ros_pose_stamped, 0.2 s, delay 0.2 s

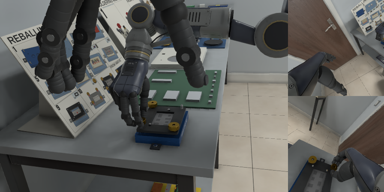R 486 -47 59, -4 1 -100, 17 99 0, 16, tips 15 29 125, 25 61 126, 6 60 125, -10 43 56, -22 42 51. L 362 290 302, 0 0 -100, -100 0 0, 96, tips 15 12 123, 21 -106 124, 4 -106 125, -13 -107 122, -28 -104 102. Base. Camera 272 521 390, 30 -86 -41, -95 -29 -9
right_pose: {position: {x: 0.4855, y: -0.0470, z: 0.0594}, orientation: {x: -0.086, y: -0.996, z: -0.001, w: 0.023}}
right_gripper: {position: 0.0165}
right_thumb: {thumb_x: 0.0151, thumb_y: 0.0290, thumb_z: 0.1245}
right_index: {index_x: 0.0247, index_y: 0.0608, index_z: 0.1258}
right_middle: {middle_x: 0.0060, middle_y: 0.0602, middle_z: 0.1247}
right_ring: {ring_x: -0.0101, ring_y: 0.0428, ring_z: 0.0557}
right_little: {little_x: -0.0218, little_y: 0.0416, little_z: 0.0506}
left_pose: {position: {x: 0.3623, y: 0.2898, z: 0.3024}, orientation: {x: 0.707, y: -0.707, z: -0.001, w: 0.000}}
left_gripper: {position: 0.0960}
left_thumb: {thumb_x: 0.0150, thumb_y: 0.0120, thumb_z: 0.1231}
left_index: {index_x: 0.0211, index_y: -0.1057, index_z: 0.1242}
left_middle: {middle_x: 0.0040, middle_y: -0.1062, middle_z: 0.1253}
left_ring: {ring_x: -0.0125, ring_y: -0.1069, ring_z: 0.1215}
left_little: {little_x: -0.0281, little_y: -0.1044, little_z: 0.1022}
base: {forward: 0.0000, left: 0.0000, turn_left: 0.000}

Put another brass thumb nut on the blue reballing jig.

right_pose: {position: {x: 0.4853, y: -0.0474, z: 0.0535}, orientation: {x: -0.086, y: -0.996, z: -0.001, w: 0.022}}
right_gripper: {position: 0.0010}
right_thumb: {thumb_x: 0.0170, thumb_y: 0.0425, thumb_z: 0.1211}
right_index: {index_x: 0.0227, index_y: 0.0512, index_z: 0.1229}
right_middle: {middle_x: 0.0059, middle_y: 0.0560, middle_z: 0.1229}
right_ring: {ring_x: -0.0106, ring_y: 0.0423, ring_z: 0.0561}
right_little: {little_x: -0.0211, little_y: 0.0408, little_z: 0.0511}
left_pose: {position: {x: 0.3624, y: 0.2897, z: 0.3024}, orientation: {x: 0.707, y: -0.707, z: -0.001, w: 0.000}}
base: {forward: 0.0000, left: -0.0001, turn_left: 0.000}
